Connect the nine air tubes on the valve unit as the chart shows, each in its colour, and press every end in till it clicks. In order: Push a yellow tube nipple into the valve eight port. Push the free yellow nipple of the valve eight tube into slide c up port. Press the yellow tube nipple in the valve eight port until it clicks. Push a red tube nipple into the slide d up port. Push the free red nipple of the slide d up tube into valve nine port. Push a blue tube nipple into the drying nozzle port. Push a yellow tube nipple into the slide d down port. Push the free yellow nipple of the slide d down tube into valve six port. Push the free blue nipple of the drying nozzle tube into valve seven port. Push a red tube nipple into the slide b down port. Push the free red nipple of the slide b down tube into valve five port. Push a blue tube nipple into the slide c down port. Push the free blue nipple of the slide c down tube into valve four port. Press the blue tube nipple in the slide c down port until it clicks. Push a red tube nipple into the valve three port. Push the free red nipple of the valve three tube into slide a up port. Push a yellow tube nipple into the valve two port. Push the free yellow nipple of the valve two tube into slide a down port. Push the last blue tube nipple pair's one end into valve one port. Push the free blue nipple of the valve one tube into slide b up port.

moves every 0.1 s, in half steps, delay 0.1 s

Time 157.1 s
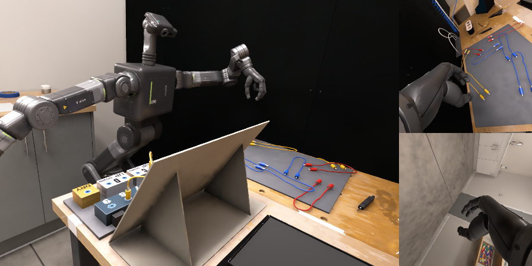C519 R334638341435558452566514427034t515522624i524572626m506571625r490540566l478539559e378556435 L570547541499600497412500547027t515474624i523432625m506432626r490460566l479461559e548533626

R600696661546474483500
R618692691548472479500
R635676716548470475500
R649652736548468471500
R651618740544470469500e508544514
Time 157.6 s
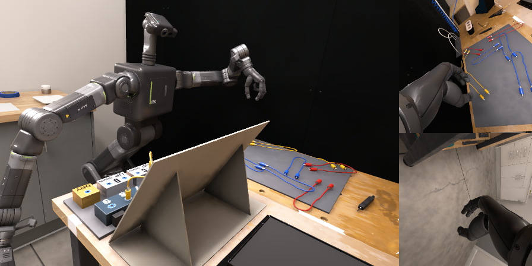C519 R364687388457584467585526454034t515522624i524572626m506571625r490540566l478539559e378567437 L570547541499600497412500547027t515474624i523432625m506432626r490460566l479461559e548533626

R653586738542472466500e512544514
R649554726538476466500
R634526704534480466500
R612504671528484470500
R592492639522488474500
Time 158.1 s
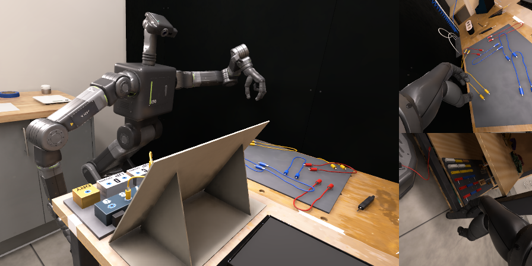C519 R401704445488599491597510480034t515522624i524572626m506571625r490540566l478539559e380577441 L570547541499600497412500547027t515474624i523432625m506432626r490460566l479461559e548533625

R565486597516492482500
R541488558510496488500
R518494524504498494500
hold
hold
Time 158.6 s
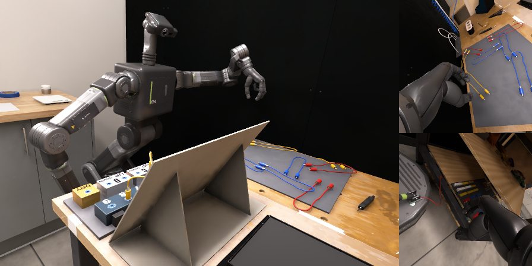C519 R414703463500600500599500486034t515522624i524572626m506571625r490540566l478539559e380581444 L570547541499600497412500547027t515474624i523432625m506432626r490460566l479461559e548533625

hold
hold
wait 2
R500498496
hold
hold
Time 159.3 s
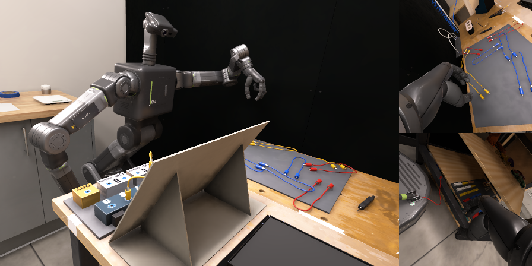C519 R414703462500600500599500486034t515522624i524572626m506571625r490540566l478539559e380581444 L570547541499600497412500547027t515474624i523432625m506432626r490460566l479461559e549533625

R500500500
hold
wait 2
R500500502
R500506502e498508500 Le502504498
R500512502e494512502 L500498502
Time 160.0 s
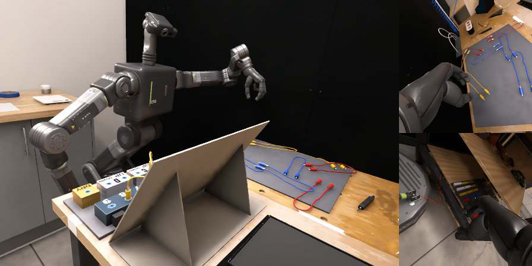C519 R414703462500600500599500486034t515522624i524572626m506571625r490540566l478539559e380581444 L570547541499600497412500547027t515474624i523432625m506432626r490460566l479461559e548533625

R500516500e494518502 Le506512494
R498518500e494518502 L502494500e506512492
R498524500e496526502 Le508516490
R500528502e496530502 Le508516490
R502532502e496532500 L500496502e510518488
